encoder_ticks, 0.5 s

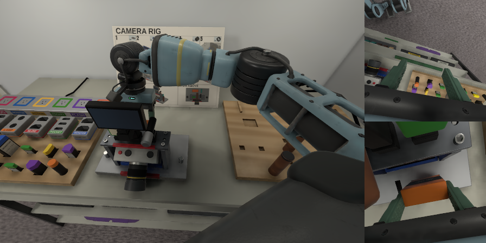R joints 119 16 -88 70 -78 92 -95, 566 -61 90, -19 14 -97, 52 86 2, 74. L joints 154 62 -93 125 -60 103 -139, 365 272 271, 0 0 -100, 42 91 0, 70. Torso joints 362. Base. Head -27 47. Camera 199 -35 464, 62 -31 -72, -45 -89 0
3399,2235,1049,2840,1158,3091,962,74,3806,2752,995,3470,1361,3220,468,70,362,0,0,2048,1745,2578

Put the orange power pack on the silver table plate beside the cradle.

3401,2238,1051,2848,1155,3093,969,64,3808,2753,996,3472,1363,3222,470,70,362,0,0,2048,1744,2578
